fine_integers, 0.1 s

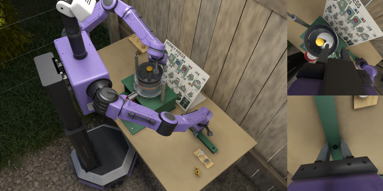R 559 -381 18, 0 0 -100, -99 -16 0, 36. L 446 -68 389, 29 28 -92, 71 -71 1, 40. Base. Camera -50 -888 1394, 26 54 -80, 89 -45 -1
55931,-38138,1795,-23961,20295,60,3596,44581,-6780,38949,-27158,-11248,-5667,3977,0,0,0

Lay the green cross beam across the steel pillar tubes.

55927,-38087,3516,-23954,20345,77,2561,45177,-3532,37821,-25667,-13900,-5026,3976,3,-1,0
